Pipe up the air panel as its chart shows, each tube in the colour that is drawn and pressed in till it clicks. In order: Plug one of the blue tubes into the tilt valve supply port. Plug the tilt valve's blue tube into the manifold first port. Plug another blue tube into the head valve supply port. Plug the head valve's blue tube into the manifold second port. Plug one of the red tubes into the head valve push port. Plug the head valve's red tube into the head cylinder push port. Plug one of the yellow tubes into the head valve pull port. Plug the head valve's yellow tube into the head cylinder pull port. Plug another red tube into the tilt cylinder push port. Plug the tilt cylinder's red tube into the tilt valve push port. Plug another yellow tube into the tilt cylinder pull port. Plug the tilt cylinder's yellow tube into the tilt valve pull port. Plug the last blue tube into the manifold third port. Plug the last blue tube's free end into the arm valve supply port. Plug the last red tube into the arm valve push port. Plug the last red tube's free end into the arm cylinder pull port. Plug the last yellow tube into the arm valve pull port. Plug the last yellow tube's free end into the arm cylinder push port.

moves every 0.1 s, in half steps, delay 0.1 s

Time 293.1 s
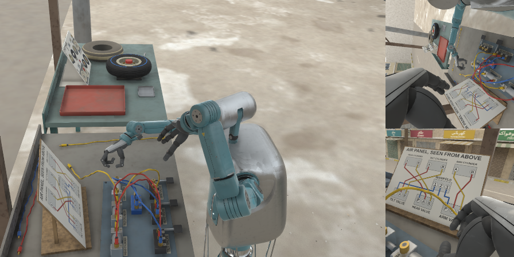C530 R429801676503581442406483471013t517527607i517567608m506544574e512781747 L491693551443581487513494401096t515512623i521394624m504394625e544711510

R486498528
R494500509504500501500
R500500500
hold
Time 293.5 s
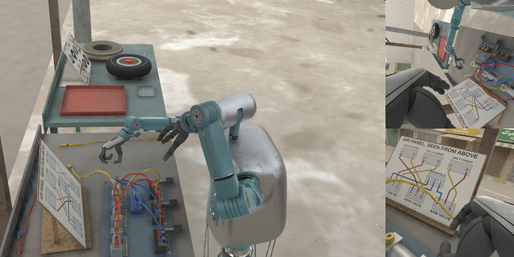C530 R426801682502586449406484470013t517527607i517567608m506544574e510778748 L491693551443581487513494401096t515512623i521394624m504394625e544711510

B500500501
B497493510
B493481527
B489468544
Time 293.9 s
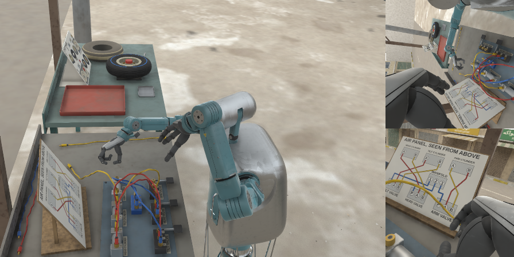C530 R426801680503586449407484468013t517527607i517567608m506544574e509778748 L493693551443581486515494401096t515512623i521394624m504394625e546711510

B487460554
B486458558
B487461554
B490469543
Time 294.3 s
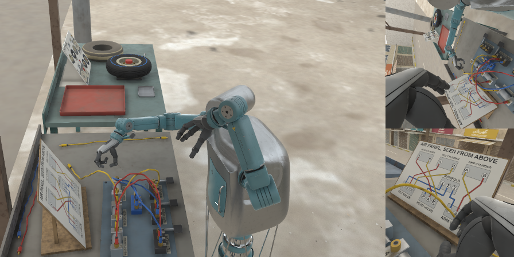C530 R423801673512586450414484452013t517527607i517567608m506544574e495778753 L511693557446581477532494405096t515512623i521394624m504394625e568711524

B494481527
hold
hold
hold
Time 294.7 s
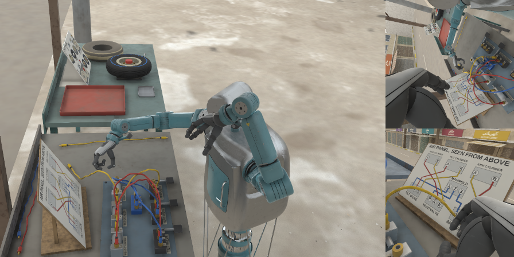C530 R422801669515586451417484447013t517527607i517567608m506544574e486778755 L517693560448581473538494408096t515512623i521394624m504394625e580711533

hold
hold
hold
hold
